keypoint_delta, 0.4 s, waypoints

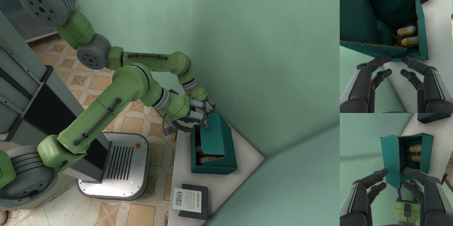R 112 456 242, 74 67 -6, -67 74 6, 34, tips 19 -24 147, 18 25 147, -18 25 147, -18 -33 147. L 180 583 326, 49 69 -53, -79 61 6, 19, tips 19 17 145, 18 -18 147, -18 -18 147, -18 18 147. Base. Camera 701, 4 85 52, 100 -4 0

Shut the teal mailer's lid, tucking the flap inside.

R580423496456559505427537506t500500500i500500500m500500499r500507500 L497509499481516505516490501t499523505i500500500m500500500r500500500 B500500500
